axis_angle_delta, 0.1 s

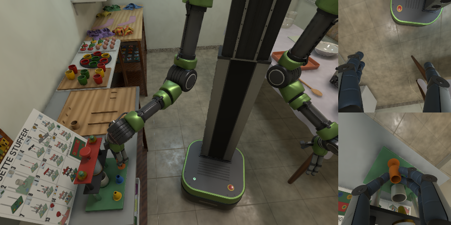R 452 -476 78, 13 -2 -99, 52 85 5, 16, tips 0 -17 145, 12 17 146, -12 15 147. L 170 390 -12, 0 0 -100, -100 0 0, 126, tips 0 75 145, 12 -74 147, -12 -74 147. Base. Camera 817 -128 809, -68 -20 -70, -26 97 -2

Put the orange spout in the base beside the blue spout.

right position: 0.0 0.0 -1.4; rotation: 0.89 0.46 0.00 1.3; gripper: 0.1; thumb: 0.0 0.7 -0.2; index: 0.0 -0.4 -0.1; middle: 0.0 -0.8 -0.3
left position: 0.0 0.0 0.0; rotation: 0.77 -0.64 -0.01 0.1
base: 0.0 0.0 0.0
